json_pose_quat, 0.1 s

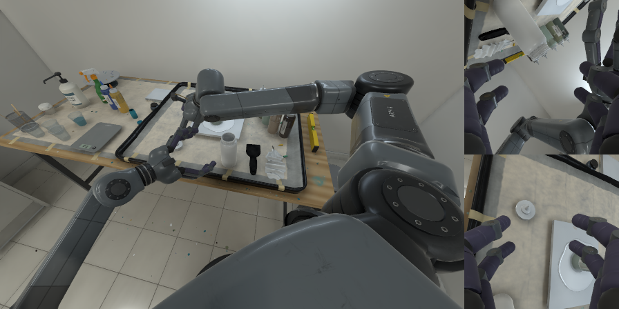R 696 -181 968, 60 22 -77, 71 -58 40, 88, tips 22 -54 176, 22 53 176, -22 53 176, -22 -53 176. L 494 -152 985, 26 -92 -28, 79 4 61, 108, tips 22 64 176, 22 -63 176, -22 -63 176, -22 63 176. Camera 115 -42 1403, 54 -35 -76, -54 -84 0
{"right": {"position": [0.696, -0.181, 0.968], "rotation": [0.054, 0.822, 0.457, 0.336], "gripper": 0.088, "thumb": [0.022, -0.054, 0.176], "index": [0.022, 0.053, 0.176], "middle": [-0.022, 0.053, 0.176], "ring": [-0.022, -0.053, 0.176]}, "left": {"position": [0.494, -0.152, 0.985], "rotation": [0.573, 0.669, 0.438, -0.181], "gripper": 0.108, "thumb": [0.022, 0.064, 0.176], "index": [0.022, -0.063, 0.176], "middle": [-0.022, -0.063, 0.176], "ring": [-0.022, 0.063, 0.176]}}

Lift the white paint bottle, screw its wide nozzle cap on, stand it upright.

{"right": {"position": [0.713, -0.152, 0.938], "rotation": [0.063, 0.835, 0.472, 0.275], "index": [0.022, 0.054, 0.176], "middle": [-0.022, 0.054, 0.176], "ring": [-0.022, -0.054, 0.176]}, "left": {"position": [0.494, -0.179, 0.953], "rotation": [0.539, 0.602, 0.538, -0.240], "thumb": [0.022, 0.064, 0.177], "index": [0.022, -0.064, 0.176], "middle": [-0.022, -0.064, 0.176], "ring": [-0.022, 0.064, 0.176]}}
